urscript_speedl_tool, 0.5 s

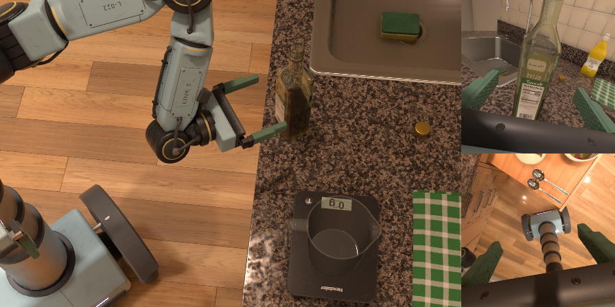R -364 892 272, 0 100 0, -79 0 -62, 110. L 14 1161 695, 90 12 43, 43 0 -90, 110. Camera 1314, -4 89 45, 100 5 0

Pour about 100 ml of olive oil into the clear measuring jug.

speedl(in_tool([0.000, 0.000, 0.000, 0.00, 0.00, 0.00]), a=5) # right
rq_move(0) # right
speedl(in_tool([-0.001, -0.008, 0.084, 0.00, 0.01, 0.00]), a=5) # left
rq_move(0) # left
